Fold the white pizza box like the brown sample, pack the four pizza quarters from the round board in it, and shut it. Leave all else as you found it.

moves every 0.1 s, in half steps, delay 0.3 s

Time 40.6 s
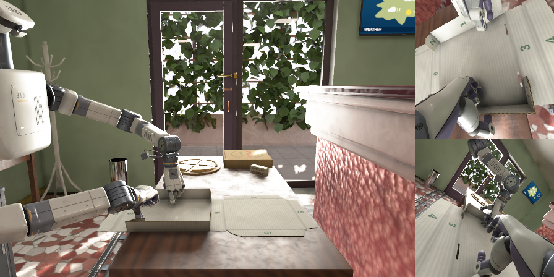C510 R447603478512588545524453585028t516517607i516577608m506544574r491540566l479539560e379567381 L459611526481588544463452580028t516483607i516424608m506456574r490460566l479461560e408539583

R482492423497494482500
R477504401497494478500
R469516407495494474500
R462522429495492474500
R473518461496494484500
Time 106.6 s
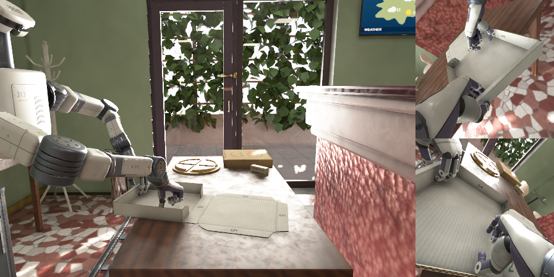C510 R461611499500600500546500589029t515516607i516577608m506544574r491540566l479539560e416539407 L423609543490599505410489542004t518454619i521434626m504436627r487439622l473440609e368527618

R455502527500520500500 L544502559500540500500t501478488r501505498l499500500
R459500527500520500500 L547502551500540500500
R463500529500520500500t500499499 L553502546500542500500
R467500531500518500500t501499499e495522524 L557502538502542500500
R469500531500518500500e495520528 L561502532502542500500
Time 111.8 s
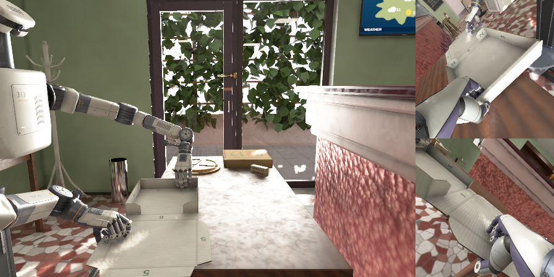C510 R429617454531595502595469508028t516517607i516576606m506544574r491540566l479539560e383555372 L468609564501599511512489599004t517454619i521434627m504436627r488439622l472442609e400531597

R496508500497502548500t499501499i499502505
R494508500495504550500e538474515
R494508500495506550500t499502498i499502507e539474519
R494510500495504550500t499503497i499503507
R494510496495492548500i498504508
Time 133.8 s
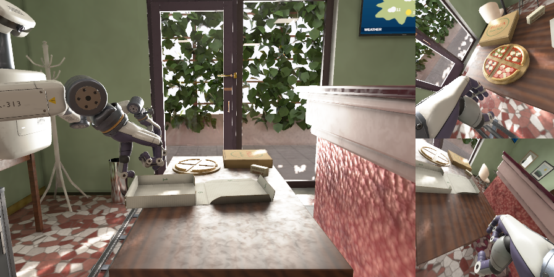C510 R464549407506600505577492564028t516517607i516577608m506544574r491540566l479539560e372507348 L427572621494600494435491424035t515478624i521428625m504428625r487427622l473426609e332536619

hold
hold
hold
hold
B500501499
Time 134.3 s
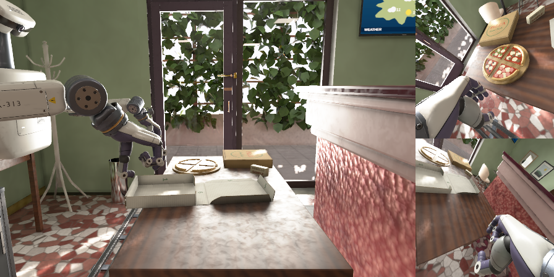C510 R464548407506600505577492564028t516517607i516577608m506544574r491540566l479539560e372507348 L427572621494600494435491424035t515478624i521428625m504428625r487427622l473426609e331524623

B500505496
B500513490
B500523483
B500532476
B499540470
B498547465
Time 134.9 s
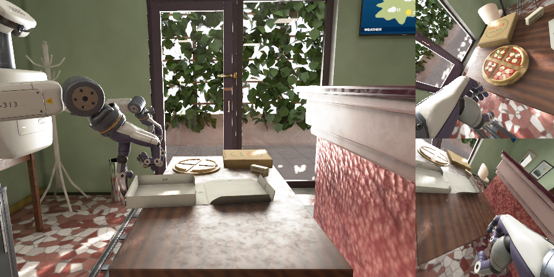C510 R462549407506600506578492562028t516517607i516577608m506544574r491540566l479539560e370507350 L429571622494600494434491426035t515478624i521428625m504428625r487427622l472426609e333524625

B497554460
B495560455
B492565451
B489568449
R500498504 B487570448
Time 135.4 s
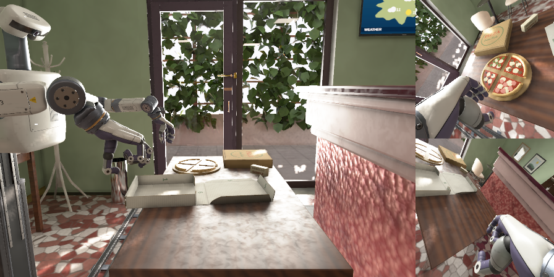C510 R452549415507600505585492552028t516517607i516577608m506544574r491540566l479539560e355507367 L445571632493600495425491434035t515478624i521428625m504428625r487427622l473426609e349524644

B484572446
B481571445
B478569446
B477565449
B476561452
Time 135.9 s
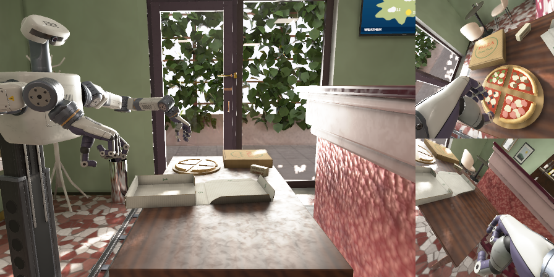C510 R433549429508600503593492535028t516517607i516577608m506544574r491540566l479539560e330507399 L467572644492600496414491449035t515478624i521428625m504428625r487427622l473426609e374524673

B475556455
B475549459
B477544462
B480537468
B483529475
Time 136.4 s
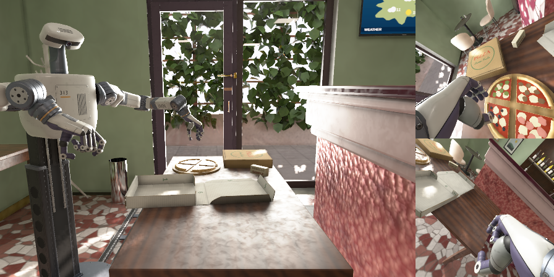C510 R411548447508600502598492518028t516517607i516577608m506544574r491540566l479539560e304507436 L482572652491600498407491465035t515478624i521428625m504428625r487427622l472426609e398524697

B486521481
B491513487
B496506494
hold
hold
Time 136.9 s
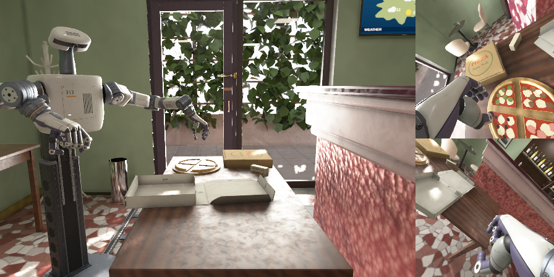C510 R397548458508600501599492509028t516517607i516577608m506544574r491540566l479539560e289507460 L489572655491600498404491475035t515478624i521428625m504428625r487427622l473426609e410524710

hold
hold
hold
L490514510498476502500
L481530519496450504500
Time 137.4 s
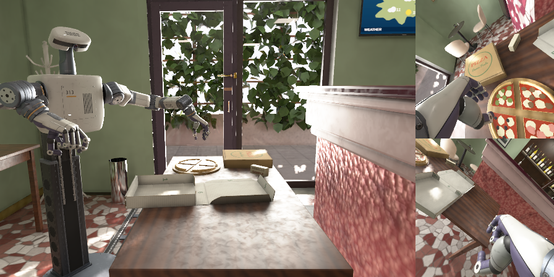C510 R397549458508600501599492508028t516517607i516577608m506544574r491540566l479539560e288507462 L489572655491600499404491475035t515478624i521428625m504428625r487427622l472426609e411524710

L475538523496436506500
L475538525496434506500
L475536525496434506500e514488494
L473538527496434506500e512488496
L473536525496436504500e510490496
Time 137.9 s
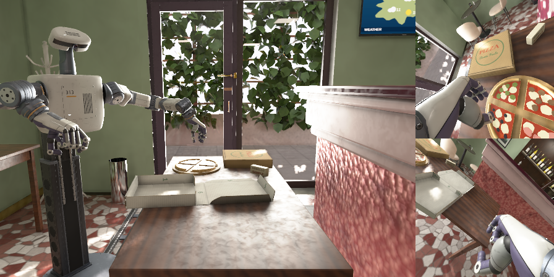C510 R397549458508600501599492508028t516517607i516577608m506544574r491540566l479539560e288507462 L485577658490599493417488446035t515478624i521428625m504428625r487427622l473426609e412524710

L473538525496434504500
L473532525496434504500
L473530525494434504500
L471528525494436502500
L473528523494436500500e490518502
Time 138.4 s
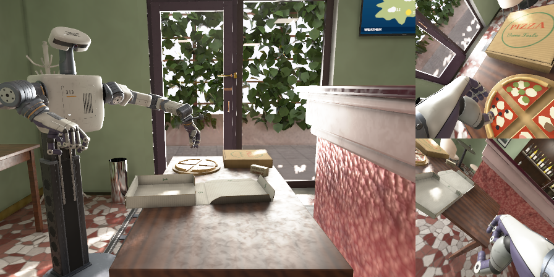C510 R397548458508600501599492508028t516517607i516577608m506544574r491540566l479539560e288507462 L479586664493598484459482411035t515478624i521428625m504428625r487427622l472426609e414522709

L471540525494436500500
L475546521494440500500
L482536515496460502500
L494516506498482500500
hold
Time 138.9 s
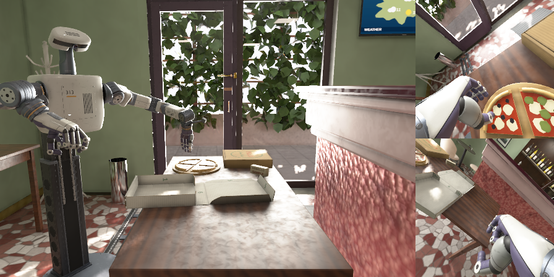C510 R397549458508600501599492508028t516517607i516577608m506544574r491540566l479539560e288507462 L472595670504597477512477403035t515478624i521428625m504428625r487427622l472426609e413527709

hold
L500498500
hold
hold
L498524504502500502500
L498544506
